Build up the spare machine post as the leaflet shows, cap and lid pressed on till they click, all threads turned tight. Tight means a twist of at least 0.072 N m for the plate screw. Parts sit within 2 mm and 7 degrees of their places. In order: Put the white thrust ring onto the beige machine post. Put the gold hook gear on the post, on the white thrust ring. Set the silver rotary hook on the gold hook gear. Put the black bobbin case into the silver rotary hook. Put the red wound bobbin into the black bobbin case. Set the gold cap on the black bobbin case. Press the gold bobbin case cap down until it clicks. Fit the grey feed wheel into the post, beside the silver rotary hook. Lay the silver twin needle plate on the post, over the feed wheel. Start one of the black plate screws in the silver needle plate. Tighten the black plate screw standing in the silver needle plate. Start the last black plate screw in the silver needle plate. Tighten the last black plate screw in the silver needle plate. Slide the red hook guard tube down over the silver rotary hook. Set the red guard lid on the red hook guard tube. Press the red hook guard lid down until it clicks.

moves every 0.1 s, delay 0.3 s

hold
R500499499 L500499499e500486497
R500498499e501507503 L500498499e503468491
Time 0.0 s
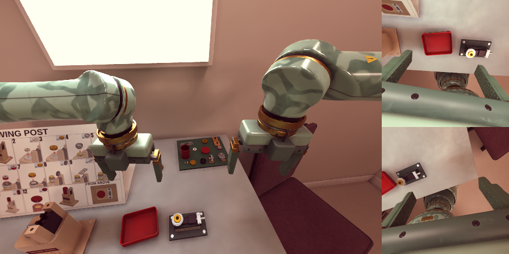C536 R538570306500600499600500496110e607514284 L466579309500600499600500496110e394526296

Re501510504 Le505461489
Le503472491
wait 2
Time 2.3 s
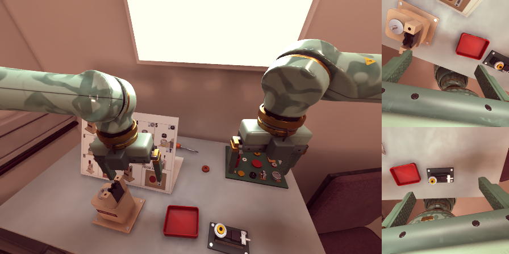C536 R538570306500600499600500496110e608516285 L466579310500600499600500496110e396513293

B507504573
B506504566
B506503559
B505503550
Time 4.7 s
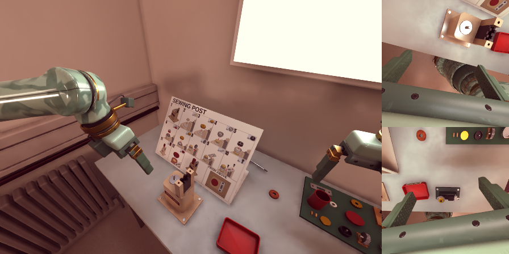C536 R590572295499600500588501453110e637534241 L462577321526596507577484438110e382529286

R538501491499510499500 L496497510505518494500
R522501495 L496498510505517493500
R508500498 L496498510505517493500
L496497509505518493500
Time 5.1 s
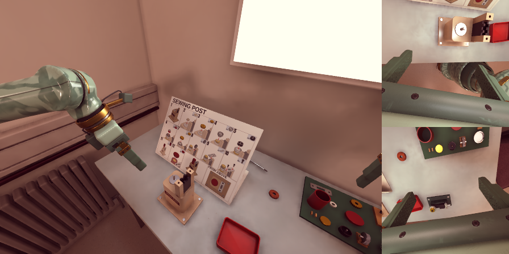C536 R610573290499600500579501439110e638543228 L460575325537593505557482420110e379534284

R500499500500500499500 L496497509505518494500
L496497509504517494500
L496497509504517494500
L495497509505517493500
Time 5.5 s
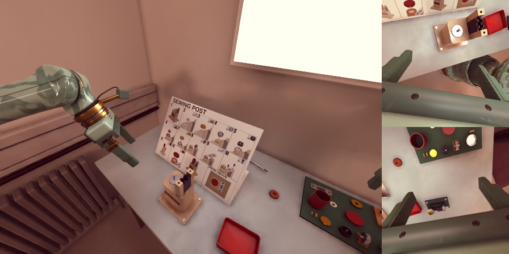C536 R612573290499600500578500438110e638544227 L459574329547588501533483407110e378538283

L495497509505518493500
L496497509505518493500
L496498509505518494500
L495497509505517494500
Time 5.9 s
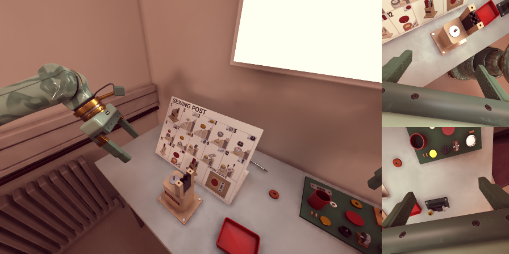C536 R612573290500600500578500437110e638544227 L457573333554584494511487401110e379540284

L495497509504517494500
L495497508504517493500
L495498508504516494500
L497498505503510496500
